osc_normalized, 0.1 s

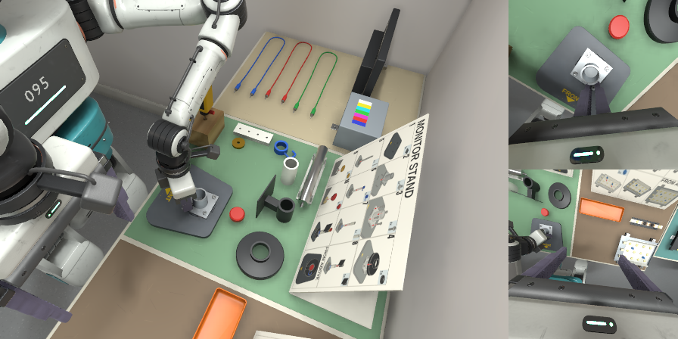R 380 -200 358, 0 0 -100, 0 -100 0, 128. L 336 58 35, 0 0 -100, 67 -74 0, 10. Base. Camera 607 -271 770, -16 55 -82, 94 33 4

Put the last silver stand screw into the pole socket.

[0.000, 0.000, 0.000, 0.000, 0.000, 0.000, -1.00, 0.000, 0.000, 0.000, 0.000, 0.000, 0.000, 0.70, 0.000, 0.000, 0.000]
